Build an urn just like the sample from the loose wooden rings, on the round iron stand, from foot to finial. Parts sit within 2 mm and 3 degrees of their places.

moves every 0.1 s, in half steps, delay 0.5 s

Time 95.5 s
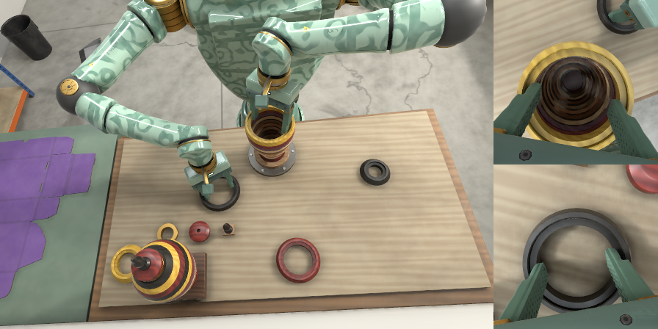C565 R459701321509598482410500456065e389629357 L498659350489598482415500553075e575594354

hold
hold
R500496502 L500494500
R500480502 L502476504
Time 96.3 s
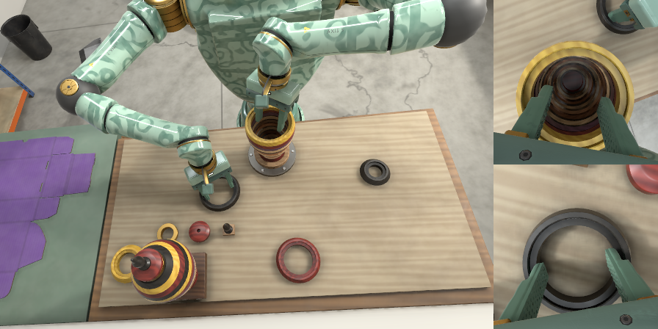C565 R459701321509598482411500455065e389629357 L498659350489598482415500553051e575594354

R508406504500494500500 L521480401494496502500e516524495
R510406508500494502500 L521498397494496502500
R512404511500494502500 L521516397492496504477
R519408513502492500500 L521538401492494504500
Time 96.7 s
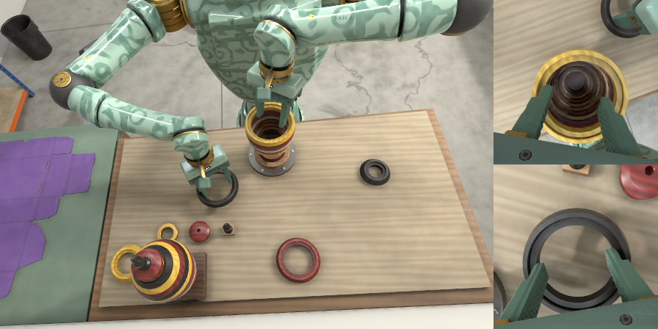C565 R459690322510598481411500454065e388625358 L499651346489598481415500552051e577590356

R527412519502492500500 L518552409492494504500
R539420528500492500500 L516564415490494504500
R550432536500492500500 L516570421490494504500
R562454543500494500500 L515576427490496504500
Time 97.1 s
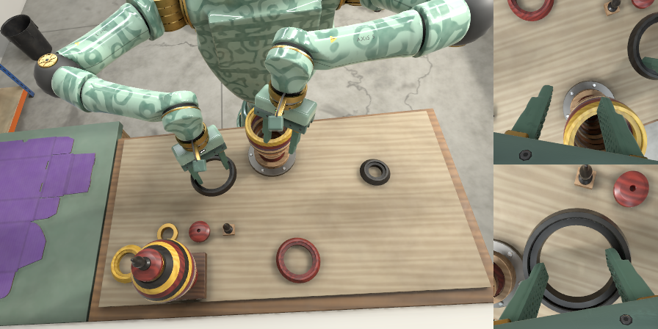C565 R460670323510598481413500450065e387614358 L503648325487597478414500550049e580595355

R572474549500494500500 L513580429490496504500
R576496554500494500500 L513582433492496504500
R575510556500494500500 L511584434492496504500
R574516553502494500500 L509584436492496504500
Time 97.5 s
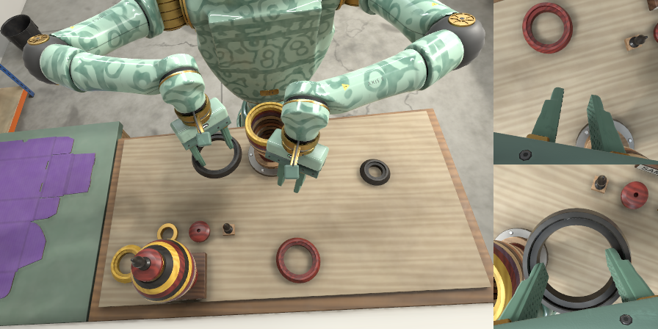C565 R467653327512598482416500445065e391602358 L507659305486595473411500546028e581607351

R570518551502494498500 L509580438494496504500
R556514543500496498500 L507564446494498502500
R541508532 L504542456
R523504517 L499520476
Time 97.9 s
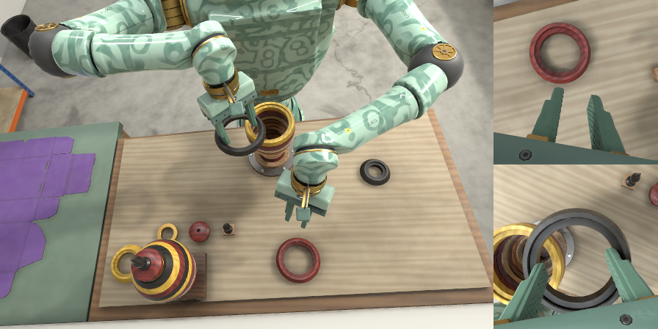C565 R483648338512598483419499442065e403594354 L510677290484593468410500543028e579620349

hold
L498500500
hold
R500500502500498500500 L500500500
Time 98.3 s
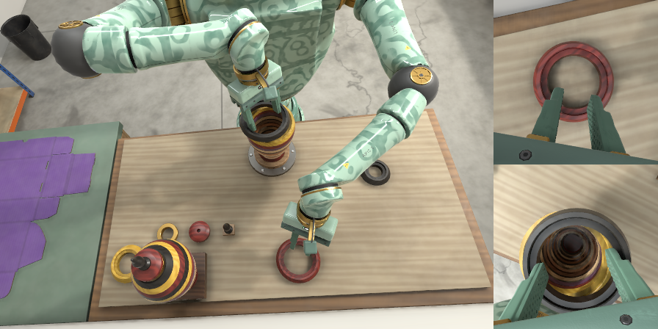C565 R496652348512598483421500439065e417591350 L513692277484592464409500541028e573632348

R500506502 L496508498
R498512502 L490520494
R498512502 L490524494
R500508500 L494520494
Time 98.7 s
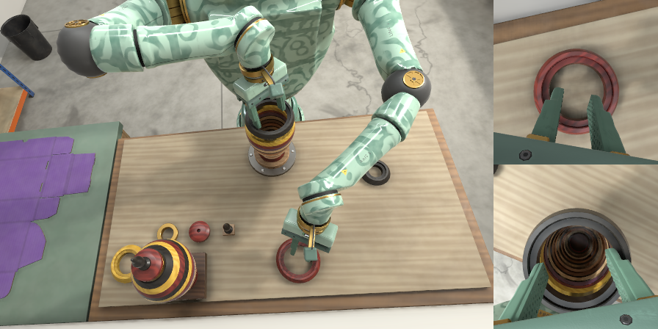C565 R498652349513598484421500439065e420590349 L512694275484592463409500541028e570634348

R500506502 L496512496
R500506502 L498508498498500502519
R500506502
R500506502 L500500500500502500510
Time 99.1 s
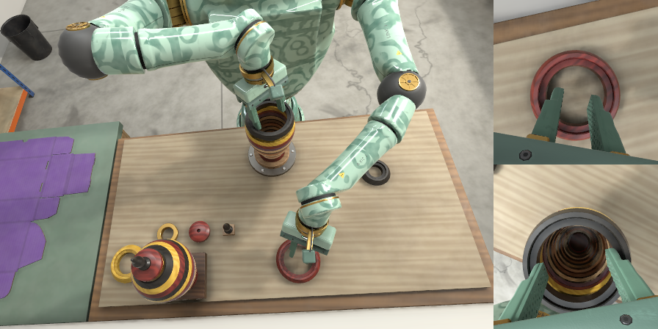C565 R498654349513598484421500438065e420591349 L511697274483592463409500541028e568635348

hold
hold
hold
R500500500500500500490
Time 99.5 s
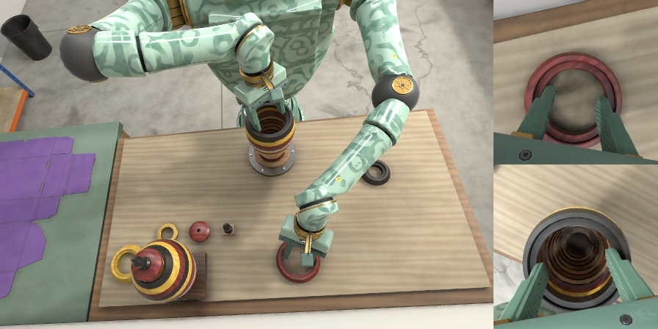C565 R498656349513598484421500438065e420592348 L511700273483591463409500541047e566637348

R500500500500500500490
R500500500500500500490
R500500502500500502487
hold
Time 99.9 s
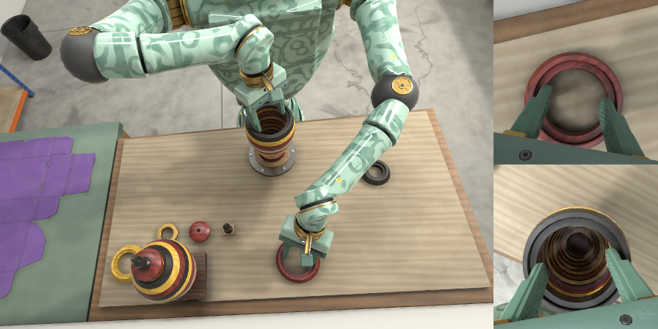C565 R498656349513598484421500438065e420593348 L511700273483591463409500542053e566638348

hold
R500494502 L500496502
R496476504 L500484508500502500500
R490454504 L497470516
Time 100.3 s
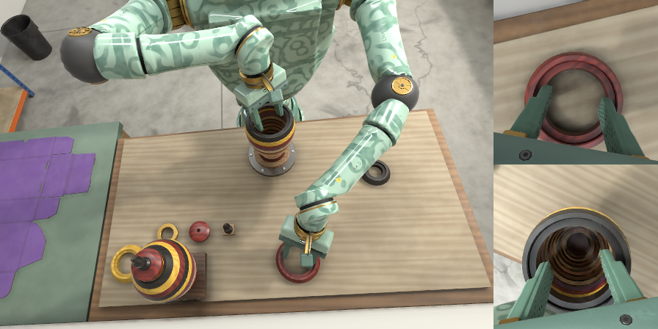C565 R498656349513598484421501438043e420593348 L511700273483591463409500542053e566638348

R469444485498502498500 L495452526
R444450461498506498500 L494440536
R423470444498508500500 L492432542500502500500e534454500
R415490436498508500500 L492428544e532450501
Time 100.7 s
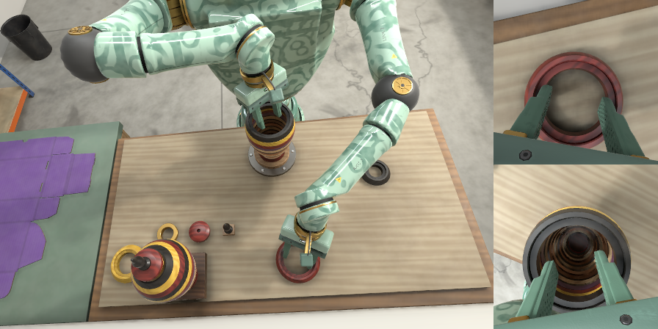C565 R498656349512598484421500438042e420592348 L511699273483591463409500542053e566637348

R413510436498510500500 L492426546502502500500e526452503
R413522436498510500468 L490428546502504500500e524454505
R413532436498510500500 L490428548
R415538436496512500500 L492430550500502500500
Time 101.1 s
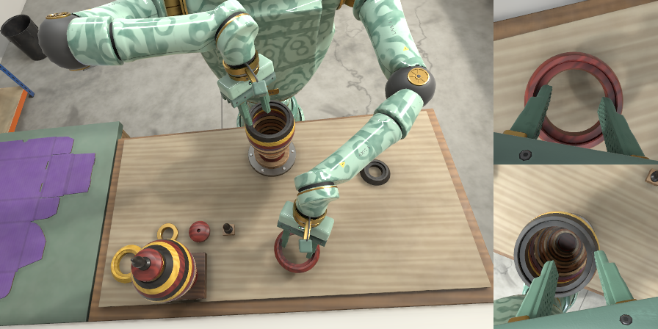C565 R489645344513598483420500440042e412588352 L510689279482591463410500543053e571633348

R417540436496514500500 L490430552500504500500
R419544438496514500500 L489432554
R419548438496514500500 L489434558502504500500
R419550440496514500500 L489438560
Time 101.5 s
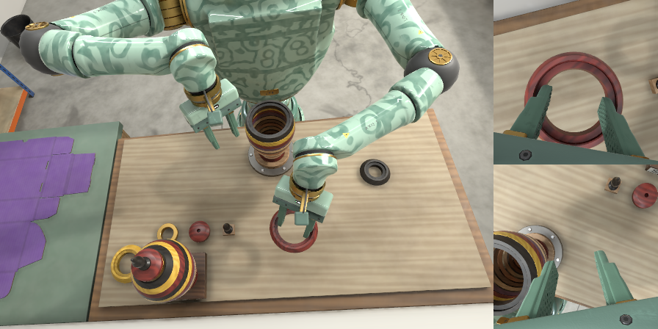C565 R470648330513597481416501446028e395596357 L508673289482591463411500545053e578622349

R421550440496514500500 L489442564502504500500
R423552440496514500500 L489446568
R423554440496512500500 L487452571502504500500
R425554440496512500500 L486458575
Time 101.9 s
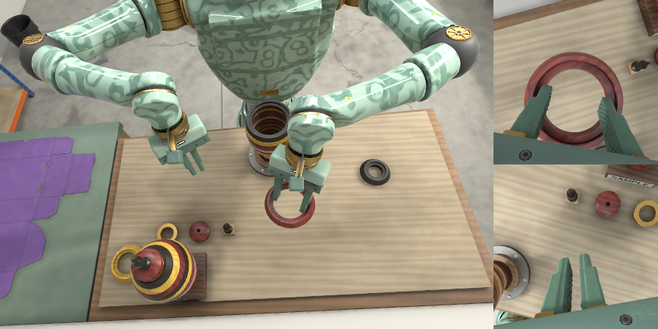C565 R453657316512597478411500454010e384606363 L506659300481591463412500547053e581612351

R425554440496512498500 L484468577500502502500
R425556440496512498500 L484480581500504502500
R425556440496512500500 L486494583
R427554441496510500500 L486504583502502500500
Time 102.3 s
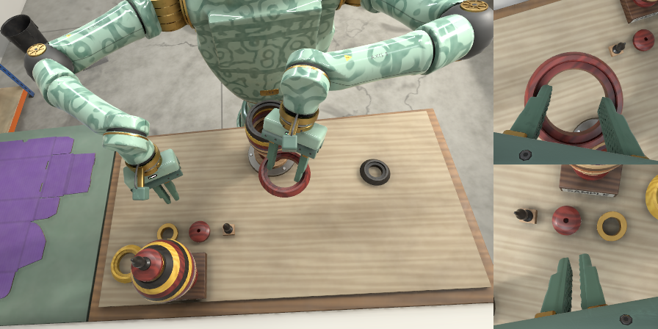C565 R435669303510596475407500463010e379614367 L504647314480591464413500549053e584603354

R429554439496508500500 L486516579502502500500
R429552441496508500500 L487524571
R442540449496506500500 L489526558502502500500
R458526460496504500500 L492520542
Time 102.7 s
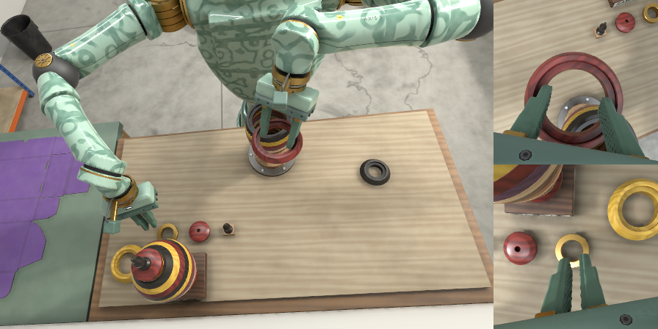C565 R418681290508596473404500472010e377622368 L501642330479591464414500551053e585594357

R479512477 L497512522
L500504510500502500500
R502498498
hold
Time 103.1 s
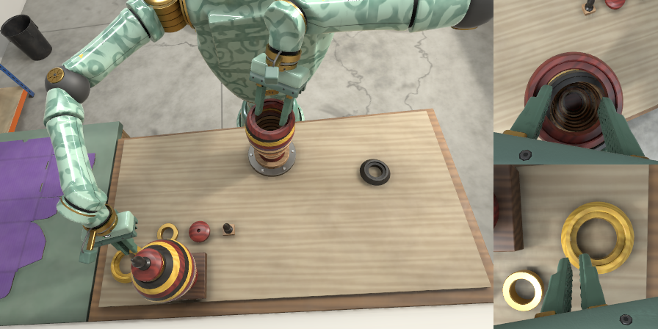C565 R402692278507595471403500478010e381628364 L498646346479591465415500552053e582589358

R502500500500502500500 L500500500
R502510498 L500506500
R500518496 L500512500
R500522494 L500514500
